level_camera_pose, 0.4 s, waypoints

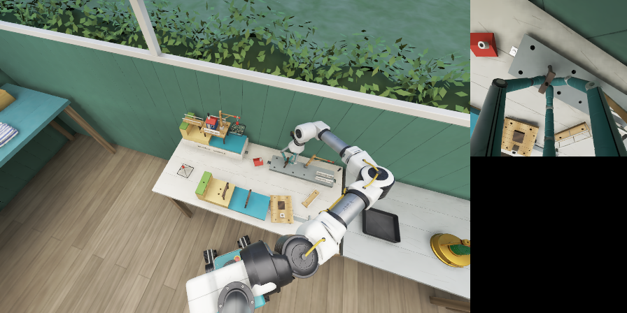R 325 1012 566, -3 100 1, 95 4 -32, 9, tips 0 -14 199, 7 6 197, -7 6 197. Base. Camera 1104, -1 86 51, 100 1 0
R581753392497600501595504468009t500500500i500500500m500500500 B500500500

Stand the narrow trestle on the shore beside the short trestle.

R581753392500600500595500468000t500511497i497492498m503491498
